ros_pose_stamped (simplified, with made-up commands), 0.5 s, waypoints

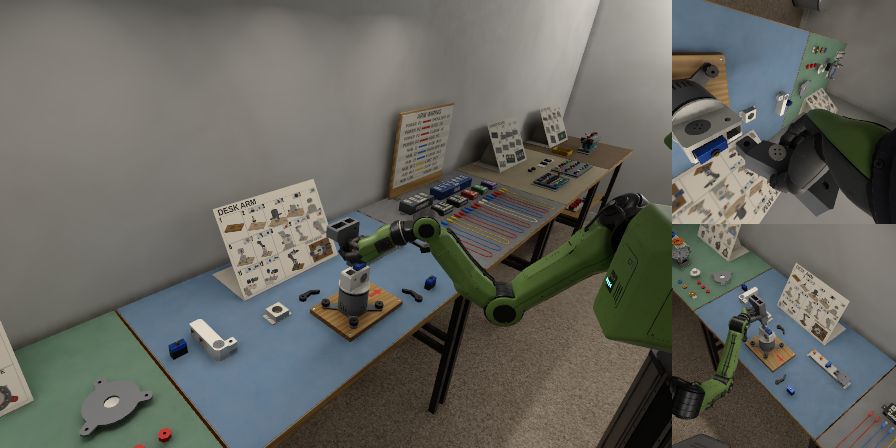R 692 -166 257, 78 -54 -32, 42 83 -36, 33, tips 16 21 124, 24 68 125, 6 70 125, -10 42 56. Base. Camera 500 781 826, 22 -86 -46, -96 -27 6
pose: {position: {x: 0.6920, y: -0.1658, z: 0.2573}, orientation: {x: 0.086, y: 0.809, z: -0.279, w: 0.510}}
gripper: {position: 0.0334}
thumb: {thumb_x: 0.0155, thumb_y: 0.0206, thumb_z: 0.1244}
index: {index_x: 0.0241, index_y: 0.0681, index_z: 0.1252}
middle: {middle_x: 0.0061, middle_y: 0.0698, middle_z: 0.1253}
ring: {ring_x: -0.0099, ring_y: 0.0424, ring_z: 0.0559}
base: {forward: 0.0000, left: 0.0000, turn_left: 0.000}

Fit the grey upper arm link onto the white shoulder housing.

pose: {position: {x: 0.6919, y: -0.1635, z: 0.2389}, orientation: {x: 0.084, y: 0.811, z: -0.279, w: 0.508}}
gripper: {position: 0.0189}
thumb: {thumb_x: 0.0184, thumb_y: 0.0546, thumb_z: 0.1126}
index: {index_x: 0.0213, index_y: 0.0510, index_z: 0.1201}
middle: {middle_x: 0.0051, middle_y: 0.0525, middle_z: 0.1192}
ring: {ring_x: -0.0098, ring_y: 0.0424, ring_z: 0.0559}
base: {forward: -0.0001, left: 0.0000, turn_left: -0.001}
